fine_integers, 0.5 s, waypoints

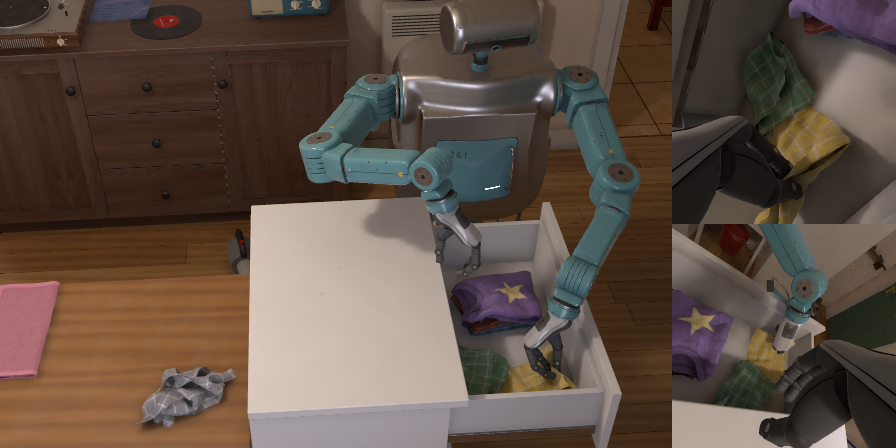R 569 -120 303, 2 -25 -97, 49 85 -21, 33, tips 15 23 125, 21 70 125, 4 71 125. L 688 89 91, 36 31 -88, -9 95 29, 0, tips 15 -37 126, 21 -50 126, 4 -49 125. Base. Camera 1959 -393 1600, -76 2 -65, 4 100 -2
56896,-11967,30262,7631,29409,-3670,3256,1493,2289,12464,2106,7033,12492,401,7057,12524,68774,8948,9131,-534,27322,4366,0,1485,-3725,12554,2089,-5030,12557,393,-4902,12537,0,0,0

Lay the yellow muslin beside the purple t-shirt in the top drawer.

56913,-11955,30253,7606,29424,-3696,3276,1489,2302,12464,2102,7040,12490,404,7085,12534,68677,9482,8495,-461,27294,5542,0,1634,-5008,12184,2000,-4159,12305,423,-4604,12381,0,-23,0
